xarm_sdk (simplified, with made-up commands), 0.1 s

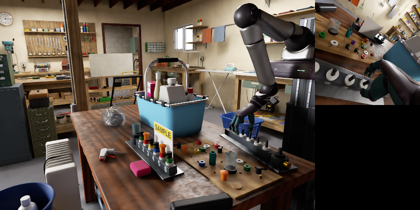R 366 -29 70, 3 -2 -100, 91 -42 3, 40, tips 14 19 125, 24 74 126, 6 74 125, -10 42 60, -21 39 55. Base. Camera 1165 652 435, -44 -87 -22, -89 45 -3
arm.set_servo_cartesian([366.4, -29.5, 69.6, 178.1, 0.3, 65.0])
arm.set_gripper_position(354)
arm.move_thumb(14.1, 18.8, 124.9)
arm.move_index(24.1, 73.6, 125.8)
arm.move_middle(5.9, 74.0, 125.5)
arm.move_ring(-9.8, 42.3, 60.2)
arm.move_little(-21.3, 39.0, 54.9)
base.move(0.0, 0.0, 0.0)

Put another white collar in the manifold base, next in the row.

arm.set_servo_cartesian([393.3, -8.0, 101.5, 179.1, 0.3, 71.1])
arm.set_gripper_position(339)
arm.move_thumb(14.4, 19.9, 125.0)
arm.move_index(24.1, 73.1, 125.8)
arm.move_middle(5.9, 73.5, 125.6)
arm.move_ring(-9.8, 39.9, 64.5)
arm.move_little(-21.0, 39.3, 56.1)
base.move(-0.1, 0.0, 0.0)
